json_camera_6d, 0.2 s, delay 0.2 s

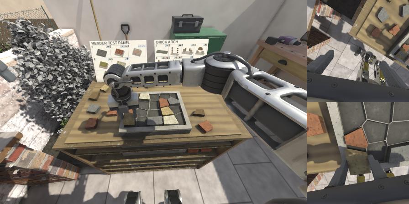R -114 63 471, 0 68 74, 99 -10 9, 48. L -411 -47 235, 0 68 73, 93 -26 25, 110. Base. Head -2 47. Camera 498, 0 -68 -73
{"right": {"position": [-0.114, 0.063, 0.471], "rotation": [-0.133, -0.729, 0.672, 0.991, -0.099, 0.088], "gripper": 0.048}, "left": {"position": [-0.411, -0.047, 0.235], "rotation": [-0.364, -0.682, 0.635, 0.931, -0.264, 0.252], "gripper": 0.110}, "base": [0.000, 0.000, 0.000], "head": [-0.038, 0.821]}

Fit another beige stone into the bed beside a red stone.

{"right": {"position": [-0.115, 0.070, 0.480], "rotation": [-0.133, -0.729, 0.672, 0.991, -0.099, 0.088], "gripper": 0.038}, "left": {"position": [-0.411, -0.047, 0.235], "rotation": [-0.364, -0.682, 0.634, 0.931, -0.263, 0.252], "gripper": 0.110}, "base": [0.000, 0.000, 0.000], "head": [-0.039, 0.821]}
